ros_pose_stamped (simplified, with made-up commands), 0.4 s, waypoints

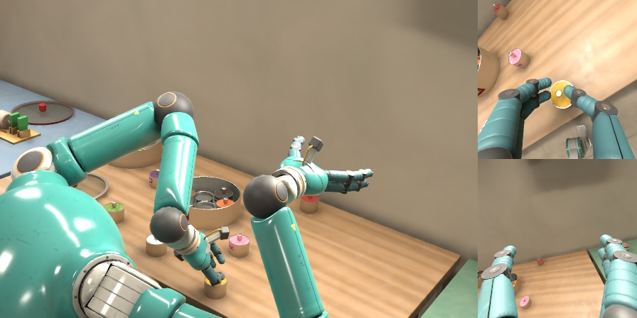R 495 -244 402, 92 40 -7, 37 -90 -22, 126, tips 0 -75 146, 12 74 147, -12 74 147. L 381 -46 72, 63 20 -75, -22 -88 -42, 18, tips 0 18 145, 12 -17 146, -12 -17 147. Base. Camera -294 -1115 935, 50 75 -42, 85 -53 6
right_pose: {position: {x: 0.4954, y: -0.2442, z: 0.4021}, orientation: {x: -0.728, y: -0.068, z: -0.648, w: 0.212}}
right_gripper: {position: 0.1261}
right_thumb: {thumb_x: 0.0000, thumb_y: -0.0749, thumb_z: 0.1456}
right_index: {index_x: 0.0115, index_y: 0.0736, index_z: 0.1467}
right_middle: {middle_x: -0.0115, middle_y: 0.0736, middle_z: 0.1467}
left_pose: {position: {x: 0.3814, y: -0.0458, z: 0.0719}, orientation: {x: -0.919, y: 0.177, z: -0.312, w: 0.166}}
left_gripper: {position: 0.0182}
left_thumb: {thumb_x: 0.0000, thumb_y: 0.0182, thumb_z: 0.1454}
left_index: {index_x: 0.0115, index_y: -0.0171, index_z: 0.1463}
left_middle: {middle_x: -0.0115, middle_y: -0.0172, middle_z: 0.1468}
base: {forward: 0.0000, left: 0.0000, turn_left: 0.000}

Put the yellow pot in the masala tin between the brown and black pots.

left_pose: {position: {x: 0.3816, y: -0.0449, z: 0.0587}, orientation: {x: -0.919, y: 0.177, z: -0.312, w: 0.166}}
left_gripper: {position: 0.0072}
left_thumb: {thumb_x: 0.0000, thumb_y: 0.0118, thumb_z: 0.1454}
left_index: {index_x: 0.0115, index_y: -0.0121, index_z: 0.1463}
left_middle: {middle_x: -0.0115, middle_y: -0.0094, middle_z: 0.1469}
base: {forward: -0.0001, left: 0.0001, turn_left: 0.000}
